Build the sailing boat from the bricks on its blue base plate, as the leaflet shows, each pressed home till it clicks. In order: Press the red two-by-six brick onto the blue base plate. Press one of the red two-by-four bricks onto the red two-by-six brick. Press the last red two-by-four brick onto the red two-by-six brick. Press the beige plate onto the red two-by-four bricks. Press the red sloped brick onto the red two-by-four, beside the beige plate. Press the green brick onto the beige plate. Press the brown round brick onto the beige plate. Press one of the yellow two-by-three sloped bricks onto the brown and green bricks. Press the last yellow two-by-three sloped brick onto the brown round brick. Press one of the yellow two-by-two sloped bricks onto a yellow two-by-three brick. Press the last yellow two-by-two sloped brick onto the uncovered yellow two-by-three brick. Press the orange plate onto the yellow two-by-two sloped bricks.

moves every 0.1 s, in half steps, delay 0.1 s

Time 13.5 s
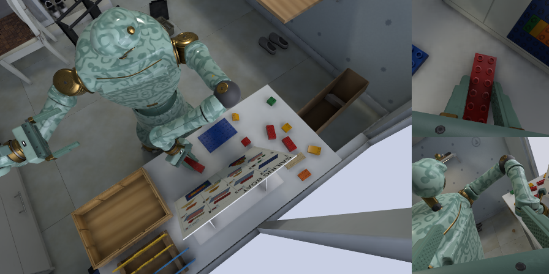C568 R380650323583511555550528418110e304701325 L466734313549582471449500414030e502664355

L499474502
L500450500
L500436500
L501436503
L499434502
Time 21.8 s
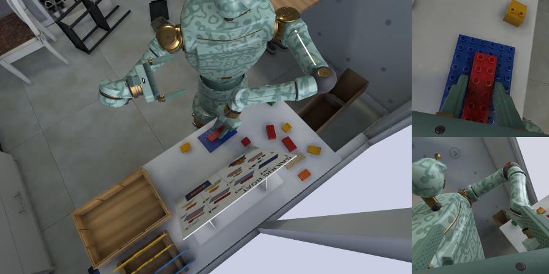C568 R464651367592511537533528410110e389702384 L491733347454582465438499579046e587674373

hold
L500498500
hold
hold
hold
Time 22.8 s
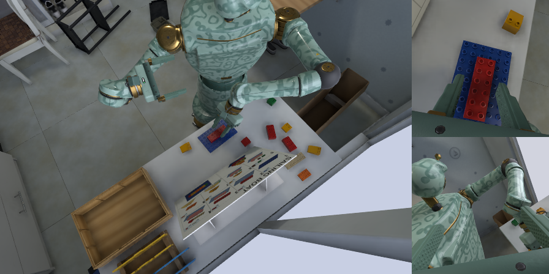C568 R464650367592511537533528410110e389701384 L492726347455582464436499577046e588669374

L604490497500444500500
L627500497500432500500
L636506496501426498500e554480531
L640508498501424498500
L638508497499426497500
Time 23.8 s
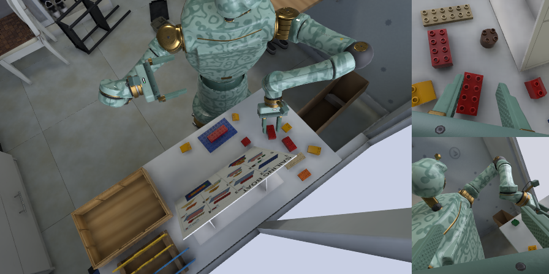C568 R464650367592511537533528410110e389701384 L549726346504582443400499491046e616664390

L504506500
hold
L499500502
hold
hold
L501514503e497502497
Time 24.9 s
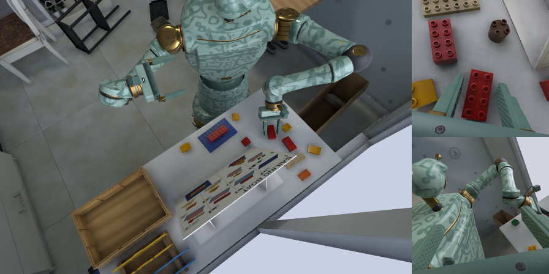C568 R464650367592511537533528410110e389701384 L552734346506582443401500490046e617668390

hold
hold
L499498502500498500460
L499498502500498500460
L500498500498500499469
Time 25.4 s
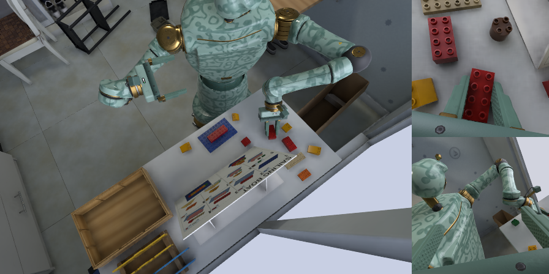C568 R464650367592511537533528410110e389701384 L552735346506582443401500489031e617669390

hold
hold
hold
L499474502
L497450501500502500500
L484448503502508501500
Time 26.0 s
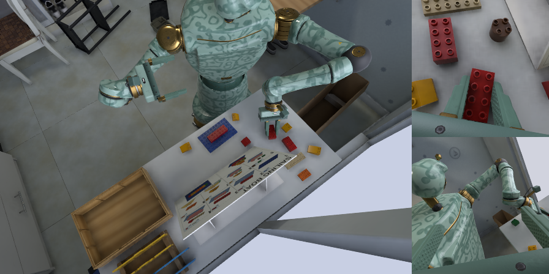C568 R464650367592511537533528410110e389702384 L552733346506582442401500489030e617668390

L466462504502518501500
L434474505500538500500e479484488
L403480508500558500500
L382484513500570500500
L373488514500574500500
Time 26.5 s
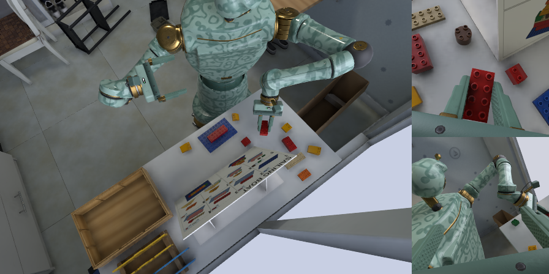C568 R464650367592511537533528410110e389701384 L539723347491582444401500516030e613662388

L369490512499576502500e451508464
L371492513499572502500e445506464
L380496512499558502500e437508463
L396498510501542503500e436510467
L431504508501524503500e453510478
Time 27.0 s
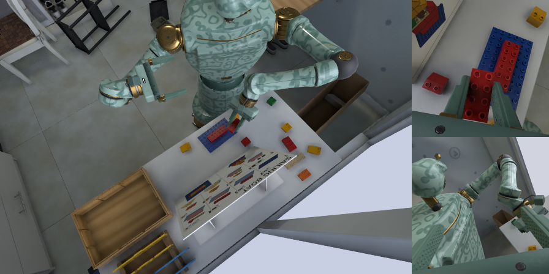C568 R464650367592511537533528410110e389701384 L506721350460582459430501571030e598663379

L464506505499510502500
L486506503
L496506500
hold
hold
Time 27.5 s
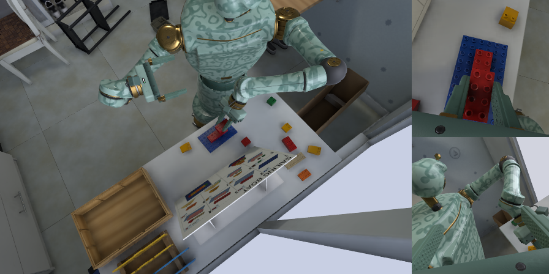C568 R464650367592511537533528410110e389701384 L495722351455582464438500578030e591665375

hold
L502508501
L502516501
L501518503
L501516503
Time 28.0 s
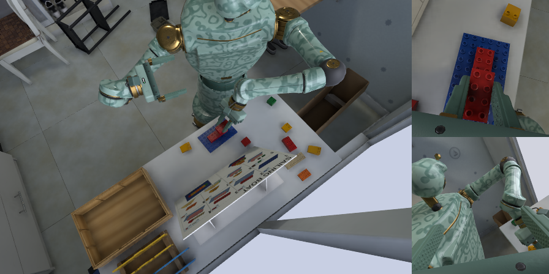C568 R464650367592511537533528410110e389701384 L496725351455582464438500578030e591667375

L499512502
L500510500
L500512500503500499500
L502516501
L502522501503500497500
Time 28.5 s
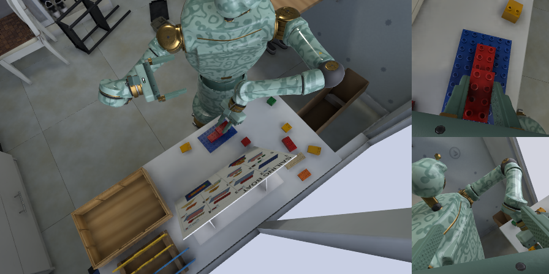C568 R464650368592511537533528410110e389701384 L496727351455582464438500578030e591669375

L503526499
L503524499
hold
hold
L502512501
L500502500500500500515
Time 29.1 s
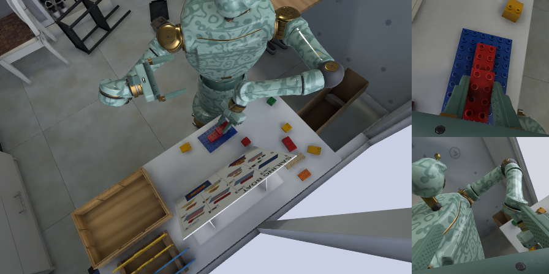C568 R464650368592511537533528410110e389701384 L496728351455582464438500579030e591670375

L499500502
hold
hold
hold
L502498501
hold
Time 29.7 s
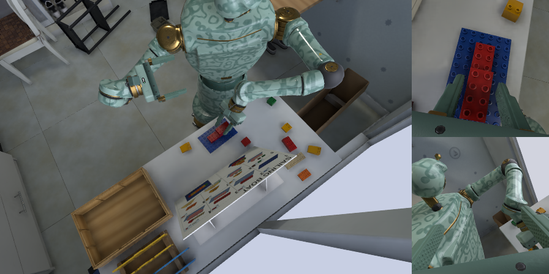C568 R464650367592511537533528410110e389701384 L496728351455582464438500579045e591670375

hold
hold
L500478500
L503458499500498500500
L511456493500492500500
L527468487500482500500
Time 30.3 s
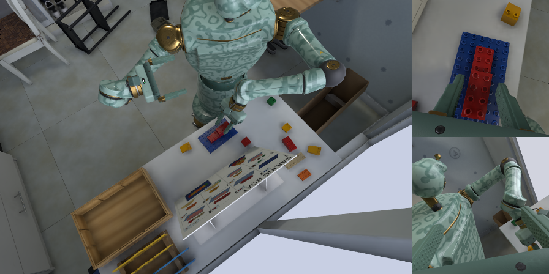C568 R464650367592511537533528410110e389701384 L496725351455582464438500578045e592667375

L558480477500466500500e526476516
L586490475500450500500
L609498484498438499500
L617504495498434499500
L622508506498432499500
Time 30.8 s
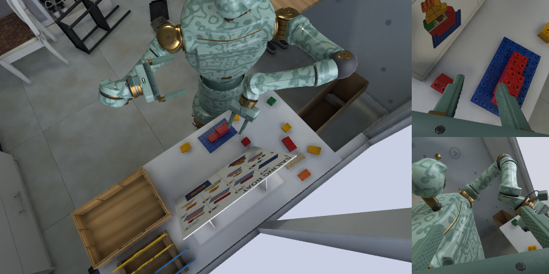C568 R464650367592511537533528410110e389701384 L510719346467582453418499557045e600662380

L622512512498432499500e540486530
L622516510499432497500
L623518504501430498500
L620518488501432498500
L614516471499436497500
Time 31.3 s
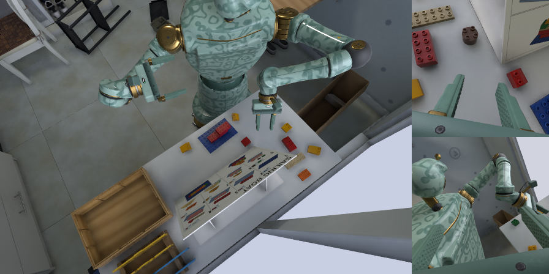C568 R464650367592511537533528410110e389701384 L545723347504581442400499493045e612660388

L598512456499448497500
L577510448501462498500
L550508459501478498500
L524508475
L508508490498498499500
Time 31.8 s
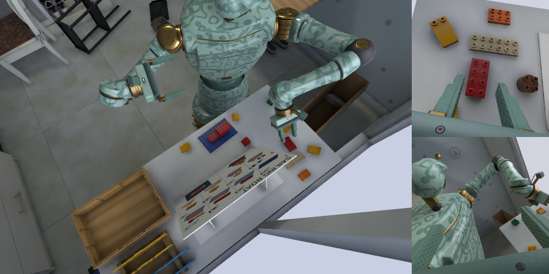C568 R464650367592511537533528410110e389701384 L568726337527581449412500453045e617663392

L503506497e498498499
hold
hold
hold
hold
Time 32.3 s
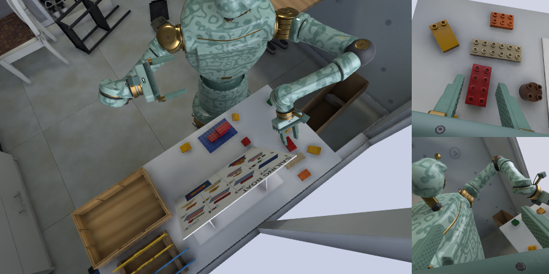C568 R464650367592511537533528410110e389701384 L569728335528581448412500452045e617663392

L499514502
L500526500
L500530500
L500526500
L499516502
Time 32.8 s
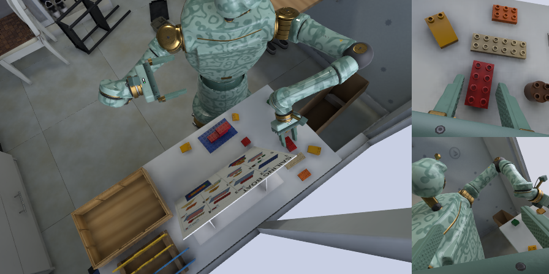C568 R464650367592511537533528410110e389701384 L569733335528581448412500452045e617666391

L499508502
L499502502500500500500
hold
L500498500500500500460
L500498500500500500460
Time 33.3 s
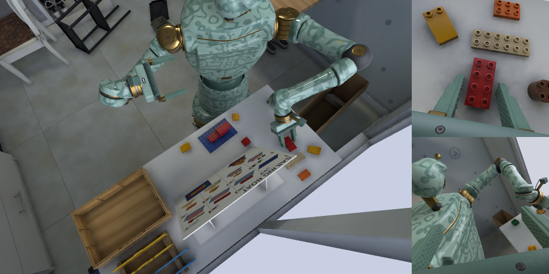C568 R464650367592511537533528410110e389701384 L569735335528581448412500452043e617667390

L500498500500500500469
hold
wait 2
L499474502
L497450503
L489448513500506500500
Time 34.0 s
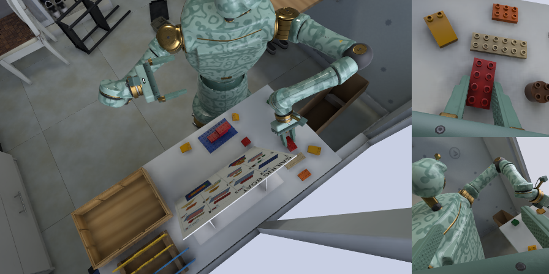C568 R464650367592511537533528410110e389701384 L569731335528581448412500452030e617666390

L474462522500516500500
L443474536500534500500
L412480546500552500500
L387482538500562500500e475488482
L372484522502566501500e460488470
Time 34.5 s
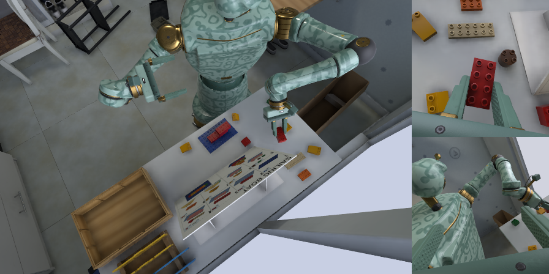C568 R464650367592511537533528410110e389701384 L555723343512581442402500480030e616661392

L364484502502568501500
L363484489501570503500
L364486480499570502500
L365488479499570502500
L363492482499568502500e437514463
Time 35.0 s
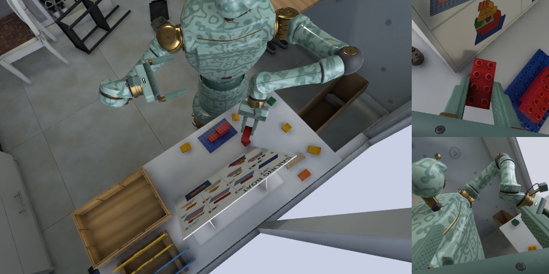C568 R464650367592511537533528410110e389701384 L519719342477581446409501541030e604661382

L367496490501564503500e430514465
L376500504499552502500e429516469
L395500518499538502500e430512476
L429502518499522502500
L463506514
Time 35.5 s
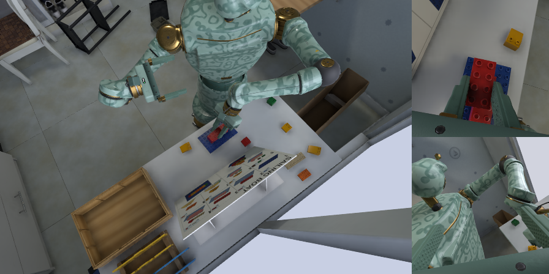C568 R464650367592511537533528410110e389701384 L490719342456581462435501576030e585664374

L486508508499502502500
L495506502
hold
L500500500
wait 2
L503514499
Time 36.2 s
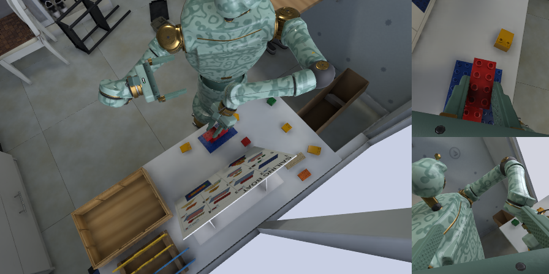C568 R464650367592511537533528410110e389701384 L485720343454581463438500579030e581665372

L503528497502500501500
L504530500
L505522504
L504514506
L503512503
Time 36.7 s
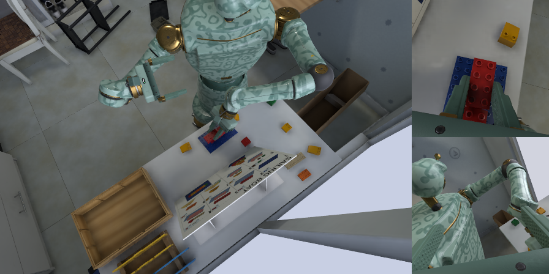C568 R464650367592511537533528410110e389701384 L486726343454581464438500579030e582669372

L502512501
L500516500501500498500
L500520500503500497500
L501524498504500495500
L501522498
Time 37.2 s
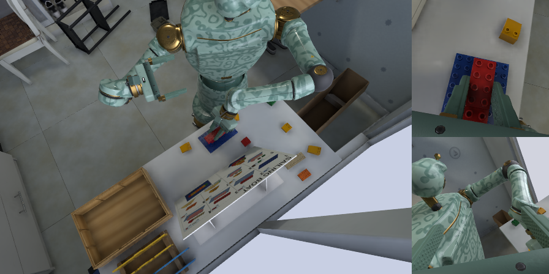C568 R464650368592511537533528410110e389701384 L486728343454581464438500579030e582671372

hold
hold
L502512501503500499500
L502502501500500500515
L499500502
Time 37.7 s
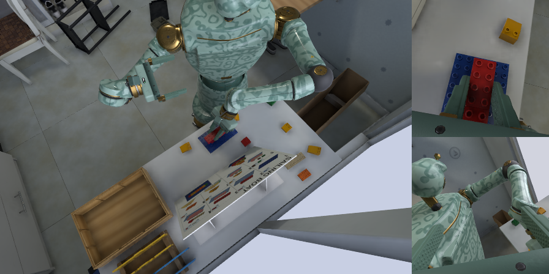C568 R464650367592511537533528410110e389701384 L486728343453581463438500579030e582671372

hold
hold
L502498501
hold
hold
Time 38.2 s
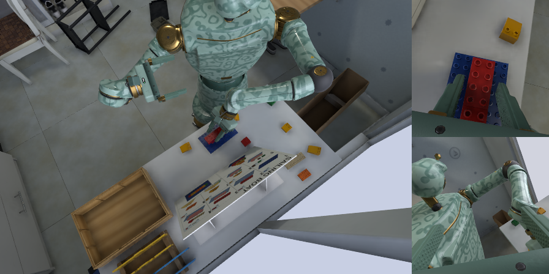C568 R464650367592511537533528410110e389701384 L486728343454581463438500579045e582671372

hold
L499476502
L502456501
L513456505
L532468512
L566482519e564482522
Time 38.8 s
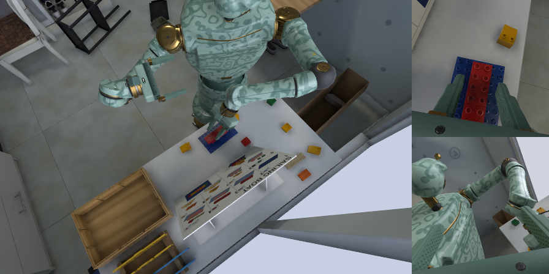C568 R464650367592511537533528410110e389701384 L487722344454581463438500579045e584667373

L596490524e591486537
L616498521
L625502513
L628508501
L628510491
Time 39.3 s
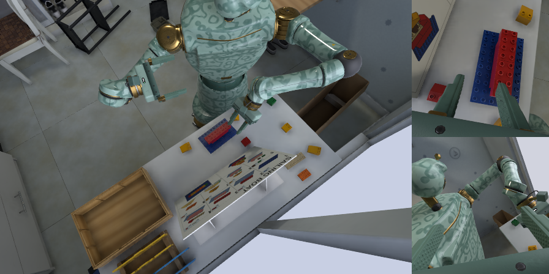C568 R464650367592511537533528410110e389701384 L513719348454580463438501579045e608665384

L626514477503502499500
L623516463502506501500
L616516448502508501500e547516556
L610516435500508500500e529514537
L604514424498508499500e514514518
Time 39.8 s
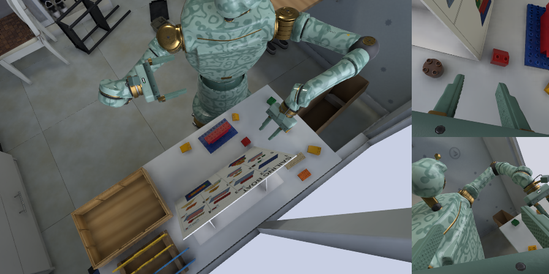C568 R464650367592511537533528410110e389701384 L545723340452581466441499581045e628671403

L595512418497508501500
L583508418498506499500
L565508424500504500500
L540506447
L521508472498502499500
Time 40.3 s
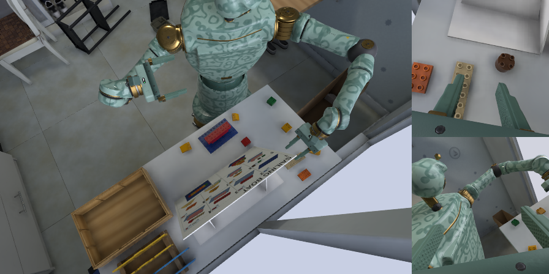C568 R464650367592511537533528410110e389701384 L569726319449580468446499584045e628675402

L508506490
L501506498
hold
hold
hold
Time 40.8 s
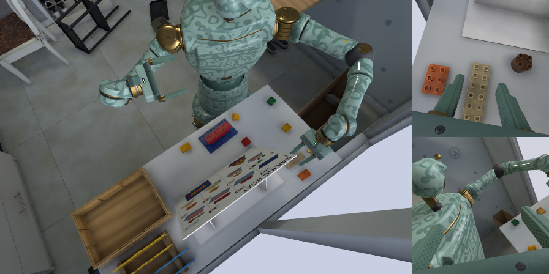C568 R464650367592511537533528410110e389701384 L572728315449580468447500585045e627676400

hold
hold
L500514500
L500528500501498498500
L500530500
L499524502
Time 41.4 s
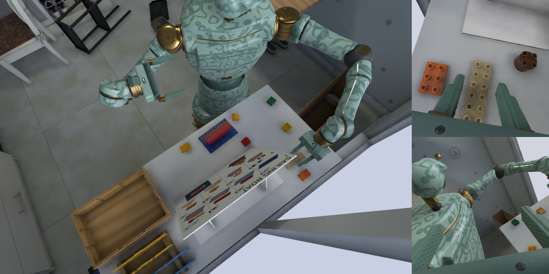C568 R464650367592511537533528410110e389701384 L572732315450580468446500584045e626677399

L499516502
L500508500
L500502500
hold
L501500503500500500460
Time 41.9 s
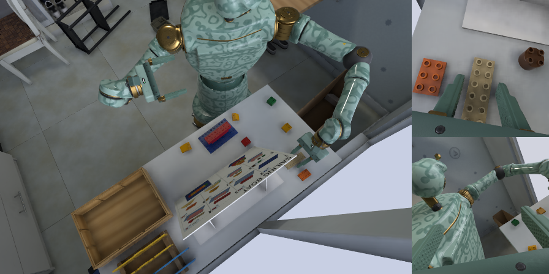C568 R464650367592511537533528410110e389701384 L572735315450580468446500584045e626679399

L501500503500500500460
L500498500500500500469
L500498500
hold
hold
L499474502
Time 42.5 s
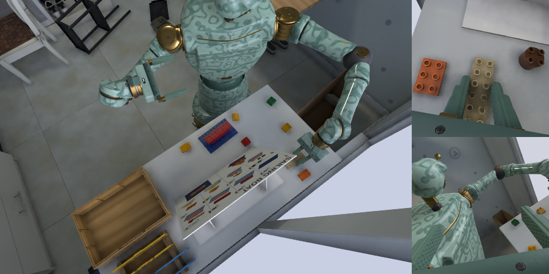C568 R464650367592511537533528410110e389701384 L572735315450580468446500584030e626679399

L499450504
L496448516
L489460530500498500500
L474472557499496502500
L458480582500494500500e531480548
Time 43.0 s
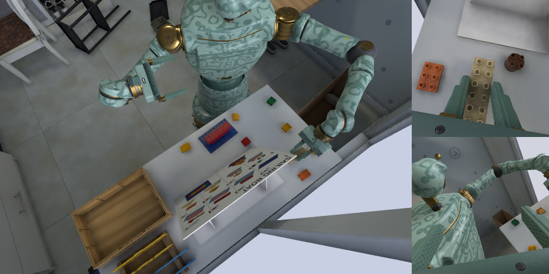C568 R464650367592511537533528410110e389701384 L571726318450580467445500584030e628675401

L437482592500492500500e521478536
L418480586502492501500
L403480570502494501500
L392478553500494500500
L382478534
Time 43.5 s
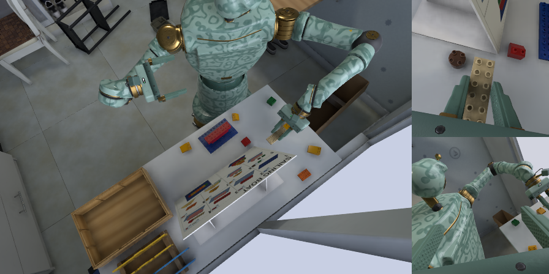C568 R464650367592511537533528410110e389701384 L550720340453580464439500580030e632670408

L378482522e437474425
L377488513e427472423
L379490510499498502500
L379494508
L381498510
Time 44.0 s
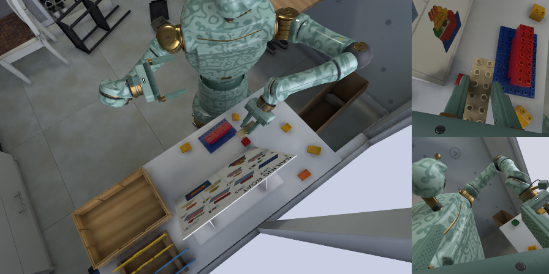C568 R464650367592511537533528410110e389701384 L521717345453580463438500579030e614663389

L390500514
L405500519
L437504519
L468506511
L490506505
